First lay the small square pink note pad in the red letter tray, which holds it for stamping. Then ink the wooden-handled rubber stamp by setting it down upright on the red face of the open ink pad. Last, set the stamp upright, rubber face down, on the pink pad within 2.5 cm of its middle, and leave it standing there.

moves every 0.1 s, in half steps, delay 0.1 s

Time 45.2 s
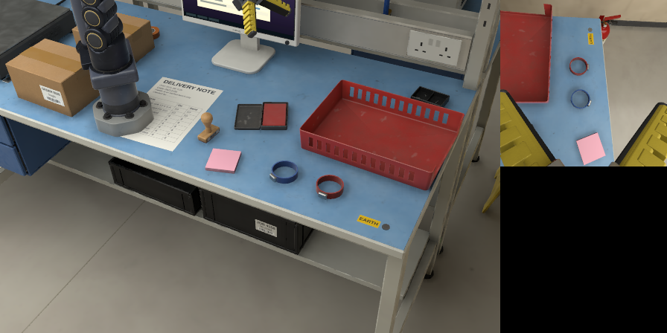C542 R504657534557567452442492419088e439597575

hold
R499502498
R499512490501500502500
R497528476503502503500
R495548461505502503500
R490570450510502505500
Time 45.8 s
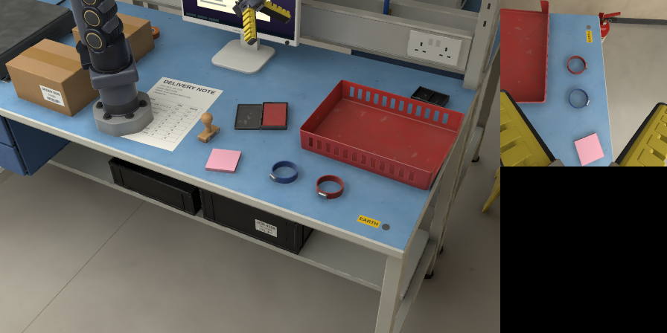C542 R504661530556568453441492419088e441598573

R484588442515502505500
R473604442520504504500
R462618445525502504500
R449628454532502503500e504562387
R438634469541504501500e492572385
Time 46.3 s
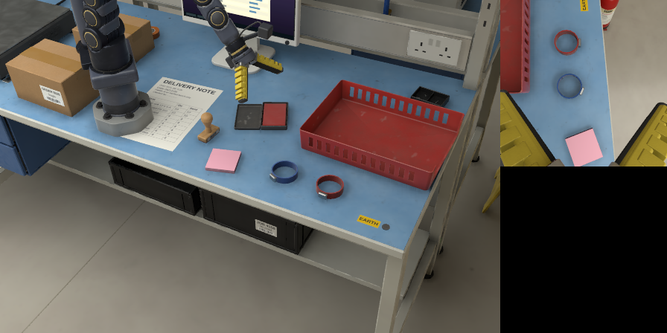C542 R498685517552577463440502420088e447609553

R430632490548506497500e477578387
R427622508553508493500e462582390
R428606524556510491500e449582396
R434586540558510487500e438582408
R442566549555512484500e433578423
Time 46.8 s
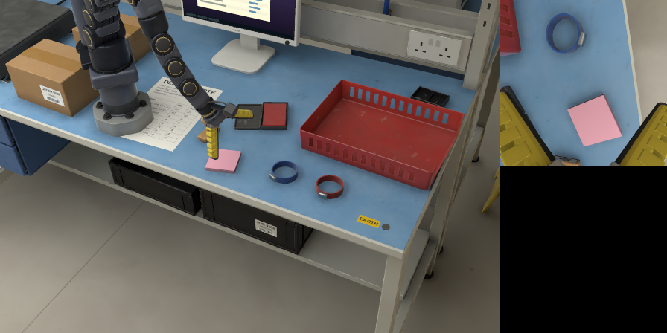C542 R479721516554584501436542436088e440630523

R450544552551512482500e433570439
R460528548546512483500e438562454
R470516542539510484500e447552467
R480508531529508488500e459540478
R489500521519506491500e472524487
